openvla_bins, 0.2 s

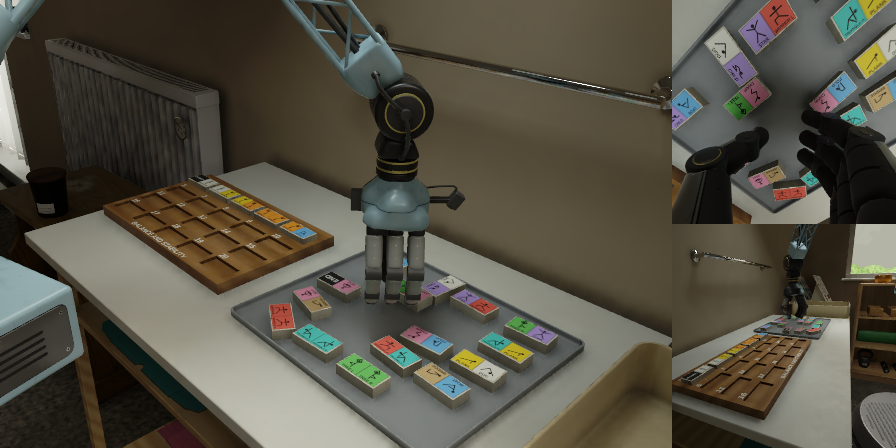R 84 89 1024, -2 91 41, -1 41 -91, 40, tips 0 -33 176, 30 31 178, 0 31 178, -30 31 178. Camera 1365, 1 -90 -44

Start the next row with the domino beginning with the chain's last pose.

144 145 106 128 184 156 68 128 128 128 128 128 128 128 128 128 128 128 128
